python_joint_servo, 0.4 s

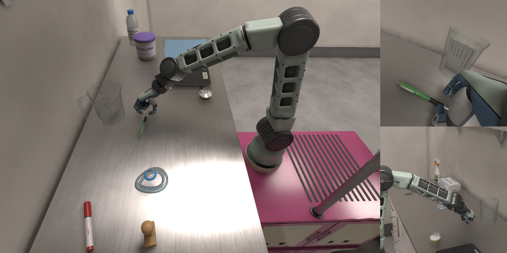R joints -6 5 -15 115 44 28 -27, 836 -71 30, 5 37 -93, 99 -13 0, 13, tips 14 21 91, 14 58 92, 5 37 63, -8 34 56, -18 33 50. Camera 695 560 619, -5 -69 -72, -100 4 3
arm.servo_j([-0.104, 0.094, -0.264, 2.001, 0.772, 0.488, -0.478])
arm.gripper.move(0.013)
arm.move_thumb(0.014, 0.021, 0.091)
arm.move_index(0.014, 0.058, 0.092)
arm.move_middle(0.005, 0.037, 0.063)
arm.move_ring(-0.008, 0.034, 0.056)
arm.move_little(-0.018, 0.033, 0.050)

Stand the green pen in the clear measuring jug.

arm.servo_j([-0.085, 0.120, -0.251, 2.017, 0.841, 0.465, -0.554])
arm.move_thumb(0.014, 0.022, 0.090)
arm.move_index(0.013, 0.058, 0.092)
arm.move_middle(0.005, 0.036, 0.062)
arm.move_little(-0.018, 0.033, 0.051)
